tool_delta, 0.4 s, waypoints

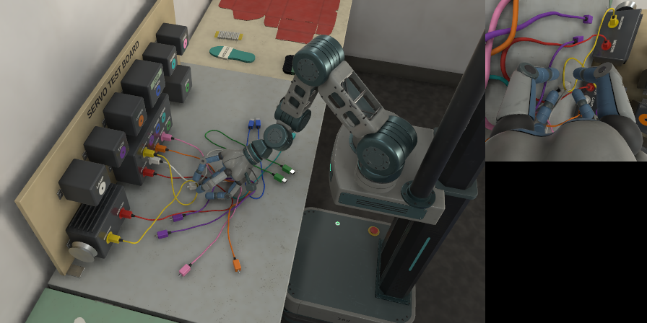R -102 1077 826, -81 54 -24, -56 -60 57, 42, tips 0 -30 157, 31 0 157, 0 30 158, -35 0 156. Base. Camera 1932, 1 76 65, 100 -1 0

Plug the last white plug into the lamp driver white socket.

R501502511500502500501t500500500i499500500m500500500r502500501 B500500500
